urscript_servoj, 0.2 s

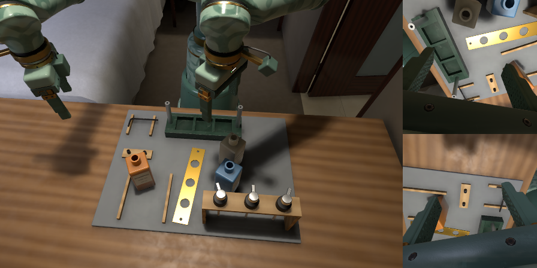R joints 31 6 -3 70 143 126 21, 496 -274 246, 0 1 -100, -91 -42 0, 79. L joints 46 13 -57 75 83 -117 -33, 465 91 267, -1 1 -100, 87 -49 -1, 88. Torso joints 596. Base. Camera 853 119 695, -57 -11 -82, -17 99 -1
servoj([0.5475, 0.1091, -0.0453, 1.2281, 2.4876, 2.2068, 0.3601]) # right
rq_move(72) # right
servoj([0.8063, 0.2236, -0.9895, 1.3105, 1.4447, -2.0443, -0.5689]) # left
rq_move(51) # left
set_torso([0.596])
set_base([0.000, 0.000, 0.0000])

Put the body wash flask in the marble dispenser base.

servoj([0.5597, 0.0944, -0.0361, 1.2039, 2.4793, 2.1805, 0.2728]) # right
servoj([0.8479, 0.2078, -0.9948, 1.1774, 1.4051, -1.9417, -1.1535]) # left
rq_move(58) # left
set_base([0.000, 0.000, -0.0004])
